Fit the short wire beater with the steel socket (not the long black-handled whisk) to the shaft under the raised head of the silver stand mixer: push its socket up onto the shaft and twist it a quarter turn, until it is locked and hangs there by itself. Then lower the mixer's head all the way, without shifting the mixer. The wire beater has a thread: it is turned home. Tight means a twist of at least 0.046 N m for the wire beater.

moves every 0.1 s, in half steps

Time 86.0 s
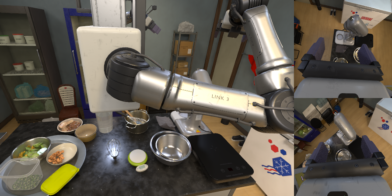C527 R588505412528553580592510461094e580543323 L521507524580559513516500401094e416521534

hold
B500501499
B500502495
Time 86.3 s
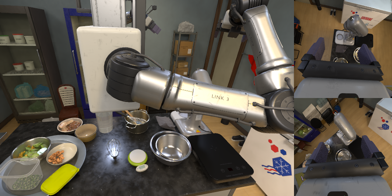C527 R588505412528553580592510461094e580543323 L521507524580559513515500401094e416521534

B500505489
B500508483
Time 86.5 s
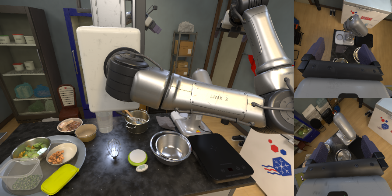C527 R588505411529553579591510460094e579543322 L523507524580559512514500401094e417521536

B500511477
B500513471
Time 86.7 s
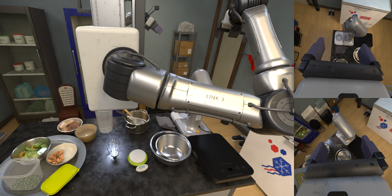C527 R588505410532553578590510457094e576543321 L526507525580559509511500401094e421521539

B500516466
B499520461
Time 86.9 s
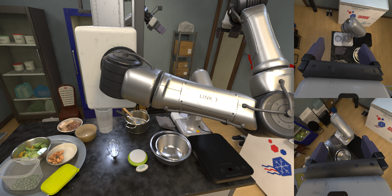C527 R588505407535553577588509453094e572543319 L532507525580559505506500400094e428521544

B498523456
B498527451
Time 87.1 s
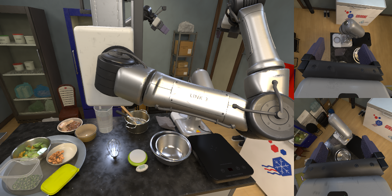C527 R587505404540553574585510447094e566543317 L539507525581559500500500400094e436521551

B497530446
B494534442
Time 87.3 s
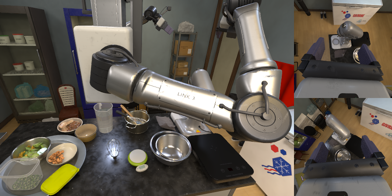C527 R585504401546553571580509441094e558543316 L547507525580559494492500400094e446521559

B492538438
B489542433
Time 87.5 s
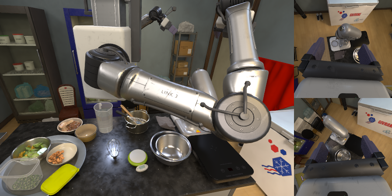C527 R582505398552553567575510434094e547543316 L555507525579559487483500401094e458521568

B486546429
B483549426
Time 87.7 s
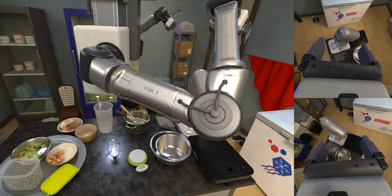C527 R578505395559553561567510427094e534543317 L564507525578559479473500404094e472521577

B479551423
B474553420
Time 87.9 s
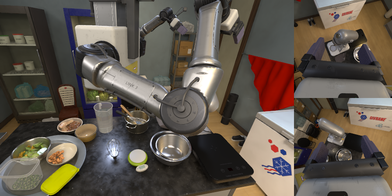C527 R571504394565553554559510420094e519543321 L572507524575559470463500407094e486521587

B469555418
B464556416
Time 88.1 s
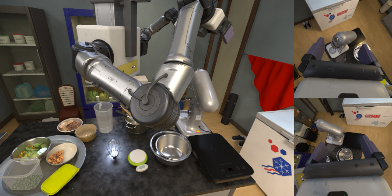C527 R563504394571553546549509413094e502543328 L579507523571559461452500412094e501521595

B460556414
B455555412
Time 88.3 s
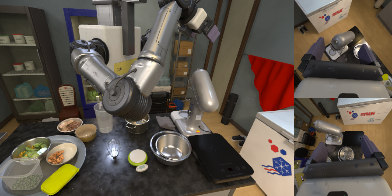C527 R555505395575553539541510409094e484543337 L583507522567559455444500417094e516521603

B450552412
B446550411
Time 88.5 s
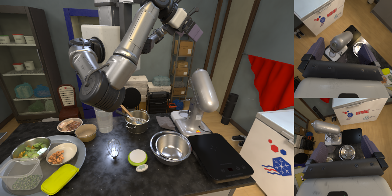C527 R542504397579553529529510405094e464543350 L587507520560559447434500425094e530521609

B442547410
B439543410
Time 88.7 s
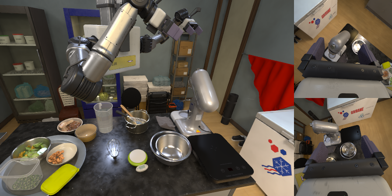C527 R524504403583553516513510401094e444543365 L588507517551559437422500437094e543521613

B438539411
B436535412
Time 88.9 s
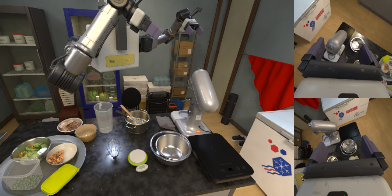C527 R508505409584553505500510400094e424543382 L587507514542559431415500448094e555521615

B436529413
B436524415
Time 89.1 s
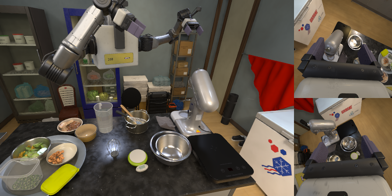C527 R492505417584553494487510401094e404543401 L583507511533559427409500459094e565521615

B438519417
B440514419
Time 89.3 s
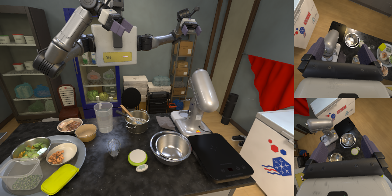C527 R480504424583553486478510403094e387543420 L579507508526559424405500468094e572521614

B443510421
B446506424
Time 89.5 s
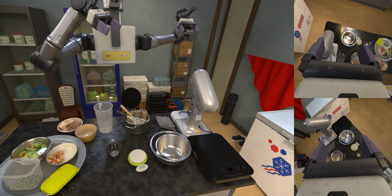C527 R460505435581553474464510407094e371543440 L570507504515559421402500482094e577521610

B450502428
B454500431
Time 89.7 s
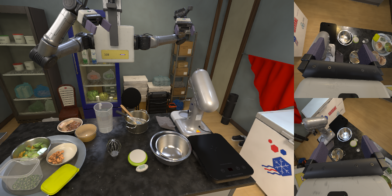C527 R445505444577553466454510412094e357543458 L562507501506559420400500492094e580521606

B458498435
B463496439
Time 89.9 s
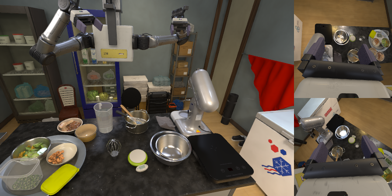C527 R432505453574553458446510417094e346543476 L554507499498559420400500502094e582521601

B467495443
B471495448
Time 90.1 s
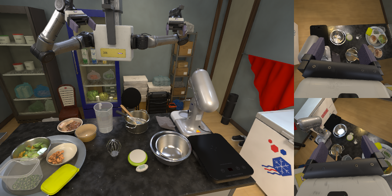C527 R420505461570553452439510421094e336543491 L546507496492559420401500511094e583521595

B475494453
B478494458
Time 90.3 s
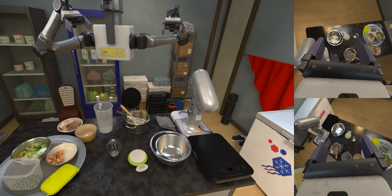C527 R411505468566553447434510426094e329543504 L539507494486559421402500518094e582521591

B482494463
B485495469
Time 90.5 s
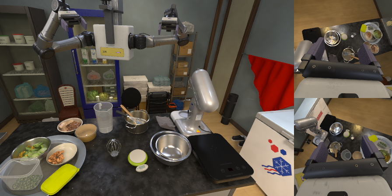C527 R404505474563553444429510430094e324543514 L533507492482559422403500523094e582521586

B488496474
B491496479
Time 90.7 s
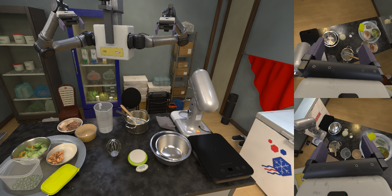C527 R399505478561553441427510433094e321543521 L529507491479559422404500527094e581521583

B494497485
B497499491
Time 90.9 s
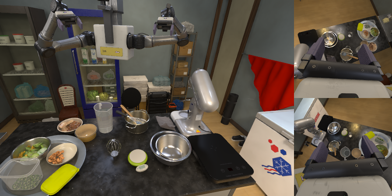C527 R395505480559553440425509434094e319543525 L525507490477559423404500529094e580521581

hold
hold
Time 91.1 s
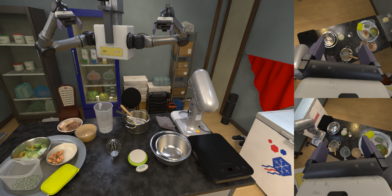C527 R395505480559553439425510435094e318543526 L525507490476559423405500530094e580521581

hold
hold
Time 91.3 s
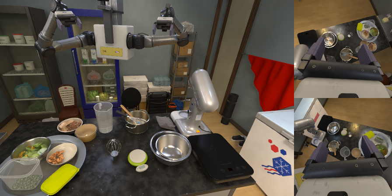C527 R395505480559553440425510435094e318543526 L525507490476559423405500530094e580521581

R500502500 L500502500
R500512500e500512500 L500512500e500512500
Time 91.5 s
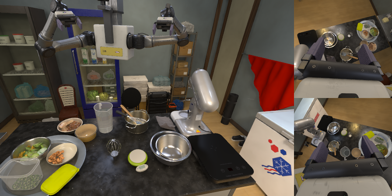C527 R395505480559553440425510435094e318543526 L525507490476559423405500530094e580521581

R500528500e500528500 L500528500e500528500
R500544500e500542500 L500542500e501540502
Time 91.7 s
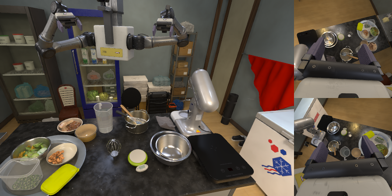C527 R395508480559553440425510435094e318546526 L525510490476559423405500530094e580524581

R500550500e499548503 L500550500e499542506
R500546500e499544503 L500546500e499540506
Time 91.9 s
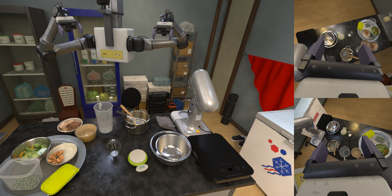C527 R395511480559553440425510435094e318551526 L525514490476559423405500530094e580528581

R500540500e498538501 L500540500e499538503
R500534500e501536497 L500534500e499540496
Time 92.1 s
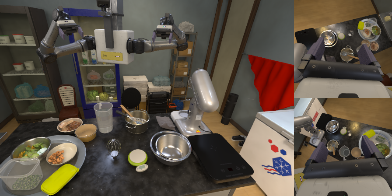C527 R395516480559553440425509435094e318555527 L525519490476559423405500530094e580532582

R500522500e502526496 L500522500e501534490
hold
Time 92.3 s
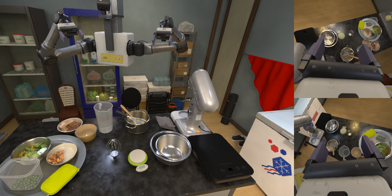C527 R395520480559553440425510435094e318558526 L525522490476559423405500530094e580536581

hold
hold
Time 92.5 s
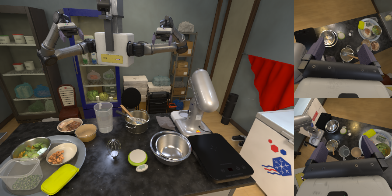C527 R395520480559553439425509435094e318558526 L525522490476559423405500530094e580536580

hold
hold
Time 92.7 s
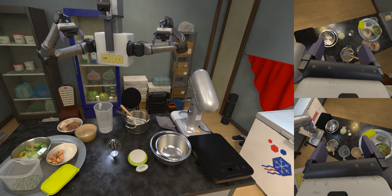C527 R395520480559553440425510435094e318558526 L525522490476559423405500530094e580536581

L495506472504500495500
L490512442507500488500
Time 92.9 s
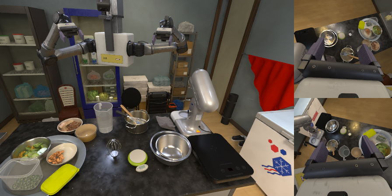C527 R395520480559553440425510435094e318558526 L525523488477560424405501530094e580536578

L481524419509498484500
L476534410510496483500
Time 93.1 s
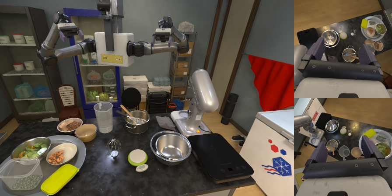C527 R395520480559553439425510435094e318558526 L523525480481564425405506530094e581535567

L468546409512494485500
L463554409512494485500
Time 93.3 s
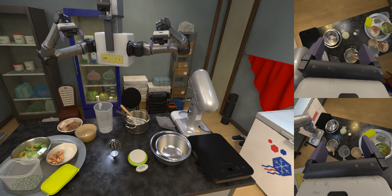C527 R395520480559553440425510435094e318558526 L520529470486568428405510528094e579536553

L459564417511492488500
L455570422511490488500
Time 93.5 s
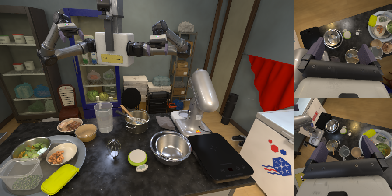C527 R395520480559553440425509435094e318558526 L516536461491572431404513526094e576541540

L454574427511490491500
L452576431511490491500e453538409
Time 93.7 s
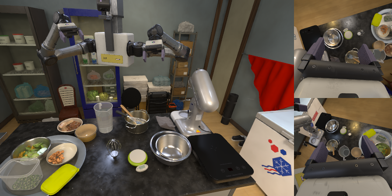C527 R395520480559553440425509435094e318558526 L511544453496575434404515524094e571546528

L451580434510490493500e451538420
L450580440510488493500e446540423
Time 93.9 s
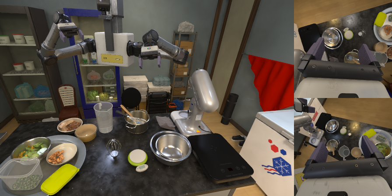C527 R395520480559553440425510435094e318558526 L507550448499577436404517521094e566550520

L448586444511488495500
L447584446509488496500
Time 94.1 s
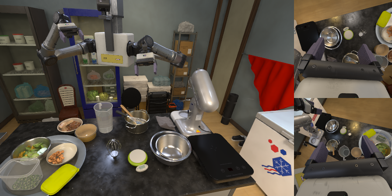C527 R395520480559553440425509435094e318558526 L501561440504580440403518517094e560554512

L448588448511486498500
L449588452511486498500
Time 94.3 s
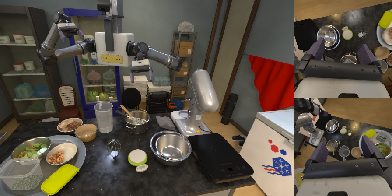C527 R395520480559553440425510435094e318558526 L496567436507581442403518514094e554559506

L448590455511486498500
L448590455510486501500
